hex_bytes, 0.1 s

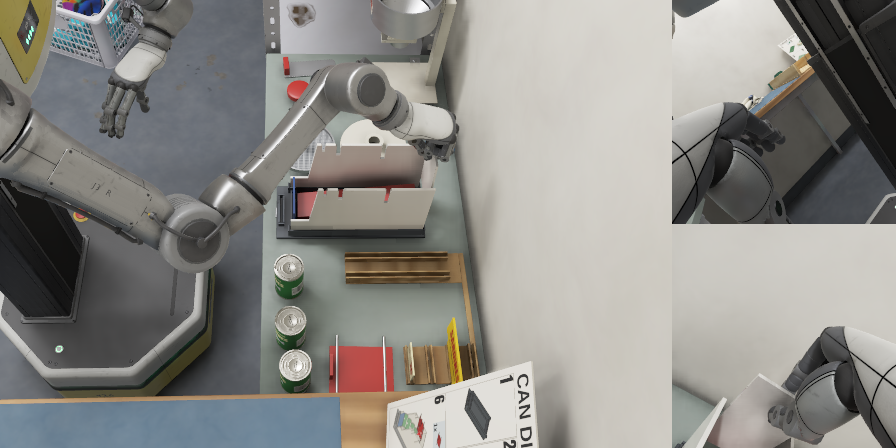R 224 979 696, 21 98 -2, 98 -21 -3, 0, tips 17 41 134, 18 56 135, 7 48 68, -11 47 60. L -363 1099 849, -17 89 -42, 33 45 83, 104, tips 9 10 133, 25 -112 135, 7 -113 135, -11 -113 131. Base. Camera 1188, 4 87 49, 100 -5 0

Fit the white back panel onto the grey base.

7F77E2862800800800FFF800800800800800800800800800800800800800800800800800800000800800800800800800800800800800800800800800800
